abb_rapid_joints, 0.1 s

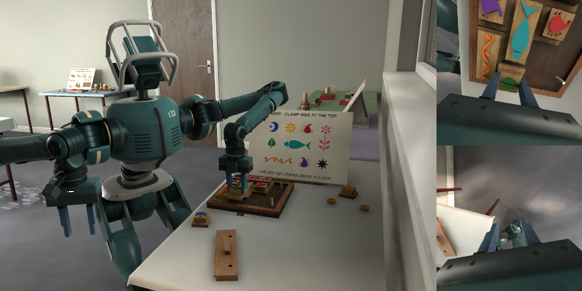R joints 111 69 -99 101 -81 99 -118, 430 -371 168, -1 0 -100, -50 -87 1, 46. L joints 116 53 -121 136 -85 73 18, 313 190 66, -1 0 -100, 86 51 -1, 39. Torso joints 258. Base. Camera 1231 -543 580, -78 56 -29, 60 80 -4
T_ROB_R: MoveAbsJ [110.8,69.3,-98.7,101.4,-80.7,99.5,-118.0], vmax, fine, tool0;
T_ROB_R: g_MoveTo 45.8;
T_ROB_L: MoveAbsJ [116.1,53.1,-120.7,135.7,-85.2,72.6,18.3], vmax, fine, tool0;
T_ROB_L: g_MoveTo 38.8;
Set_torso [257.9];
Set_base [0.0,0.0,0.0];

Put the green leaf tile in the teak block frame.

T_ROB_L: MoveAbsJ [115.9,53.5,-121.0,135.4,-85.6,72.6,17.7], vmax, fine, tool0;
T_ROB_L: g_MoveTo 28.7;
